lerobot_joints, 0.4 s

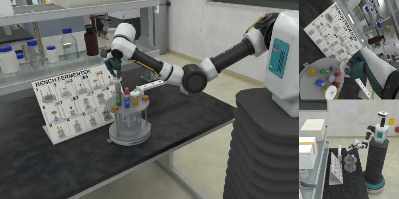R joints 54 -2 69 -36 -100 28, 604 -316 297, -16 -16 -97, 71 -70 0, 1, tips 15 35 123, 16 59 124, 6 43 73, -10 40 65, -21 39 59. Torso joints 448. Base. Camera 517 725 710, -5 -88 -46, -100 7 -4
{"j1.pos": 54.3, "j2.pos": -1.7, "j3.pos": 68.9, "j4.pos": -35.7, "j5.pos": -100.2, "j6.pos": 27.6, "grip.pos": 1, "thumb_x.pos": 15.2, "thumb_y.pos": 34.9, "thumb_z.pos": 123.4, "index_x.pos": 15.9, "index_y.pos": 58.6, "index_z.pos": 124.1, "middle_x.pos": 6.3, "middle_y.pos": 43.2, "middle_z.pos": 73.2, "ring_x.pos": -9.9, "ring_y.pos": 40.4, "ring_z.pos": 65.2, "little_x.pos": -21.2, "little_y.pos": 39.1, "little_z.pos": 58.8, "t1.pos": 448.2, "forward.pos": 0.0, "left.pos": 0.0, "turn_left.pos": 0.0}

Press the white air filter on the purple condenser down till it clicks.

{"j1.pos": 53.4, "j2.pos": -1.6, "j3.pos": 68.9, "j4.pos": -35.5, "j5.pos": -99.5, "j6.pos": 28.1, "grip.pos": 0, "thumb_x.pos": 16.3, "thumb_y.pos": 45.0, "thumb_z.pos": 120.2, "index_x.pos": 17.1, "index_y.pos": 49.6, "index_z.pos": 121.8, "middle_x.pos": 6.4, "middle_y.pos": 43.3, "middle_z.pos": 70.1, "ring_x.pos": -9.8, "ring_y.pos": 40.2, "ring_z.pos": 62.1, "little_x.pos": -20.5, "little_y.pos": 39.0, "little_z.pos": 55.9, "t1.pos": 448.1, "forward.pos": 0.0, "left.pos": 0.1, "turn_left.pos": 0.0}
